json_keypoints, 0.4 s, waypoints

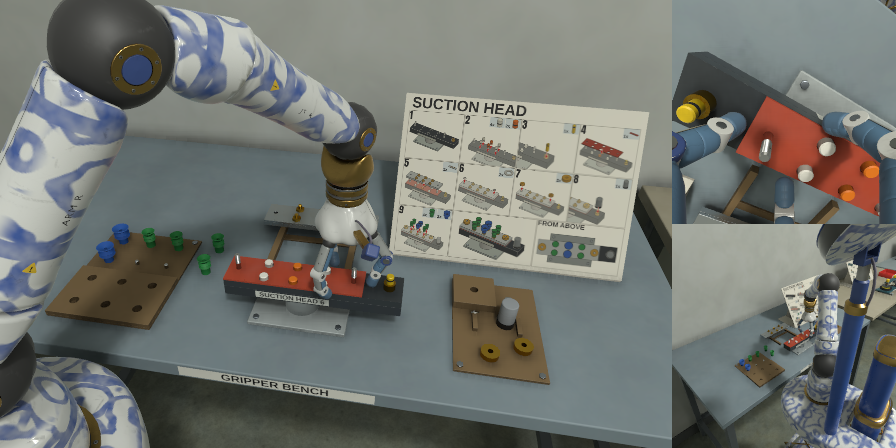R 355 -370 932, -1 0 -100, 16 99 0, 70, tips 0 -43 146, 37 22 147, -37 22 146. Base. Camera -269 -347 1494, 81 -1 -59, 0 -100 1
{"arm": {"points": [356.8, -369.9, 1051.9, 348.1, -414.5, 932.1, 362.9, -325.9, 931.7], "thumb": [0.0, -42.6, 146.2], "index": [37.1, 21.8, 146.5], "middle": [-37.0, 21.9, 146.5]}, "base": [0.0, 0.0, 0.000]}

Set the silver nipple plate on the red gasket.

{"arm": {"points": [358.1, -371.6, 1101.1, 348.9, -415.8, 981.2, 363.6, -326.9, 981.1], "thumb": [0.0, -42.6, 146.4], "index": [37.7, 21.3, 146.7], "middle": [-38.0, 21.8, 146.4]}, "base": [0.1, 0.1, 0.000]}
